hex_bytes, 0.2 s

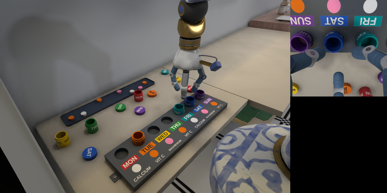R 118 323 509, 0 100 1, -97 0 -23, 45, tips 0 -31 146, 27 16 146, -26 15 147. Base. Camera 395, -3 56 83, 100 5 0

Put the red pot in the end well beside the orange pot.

6E99A47EA800800800AD7800800800800800800800800800800800800
